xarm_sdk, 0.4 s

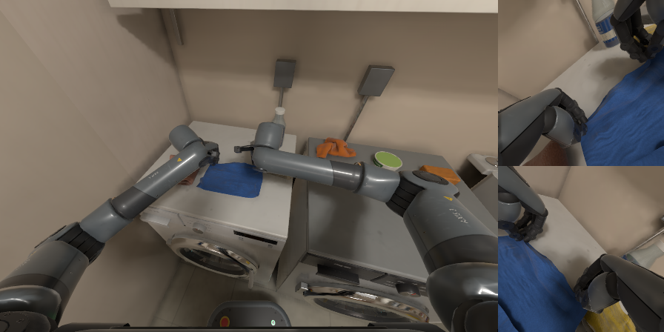R 608 -28 891, -3 0 -100, 100 9 -3, 0, tips 17 46 121, 24 53 124, 6 56 124, -13 50 121. L 630 151 867, -1 0 -100, -97 25 1, 0, tips 18 -46 120, 25 -59 124, 6 -57 124, -13 -54 121. Base. Head 0 46. Camera 130 0 1365, 70 0 -72, 0 -100 0
right.set_servo_cartesian([607.7, -28.3, 891.3, -178.4, -0.4, 95.0])
right.set_gripper_position(0)
right.move_thumb(16.9, 45.8, 120.6)
right.move_index(24.1, 53.4, 123.6)
right.move_middle(5.6, 55.8, 124.3)
right.move_ring(-12.8, 49.9, 120.9)
left.set_servo_cartesian([630.2, 151.2, 866.7, 179.6, 0.0, -104.2])
left.set_gripper_position(0)
left.move_thumb(18.0, -45.8, 120.3)
left.move_index(24.6, -59.1, 124.2)
left.move_middle(5.6, -56.7, 123.6)
left.move_ring(-13.1, -53.6, 121.4)
base.move(0.0, 0.0, 0.0)
head.move(0.0, 45.9)

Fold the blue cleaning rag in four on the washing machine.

right.set_servo_cartesian([606.9, -27.3, 894.7, -178.4, -0.4, 95.0])
right.move_thumb(20.1, 61.2, 113.2)
right.move_index(23.1, 42.4, 118.6)
right.move_middle(5.6, 48.6, 120.8)
right.move_ring(-12.9, 49.9, 120.9)
left.set_servo_cartesian([630.7, 151.4, 876.1, 179.3, 0.1, -104.3])
left.move_thumb(20.0, -60.7, 113.1)
left.move_index(23.6, -44.6, 119.2)
left.move_middle(5.6, -50.7, 121.6)
left.move_ring(-13.3, -53.4, 121.4)
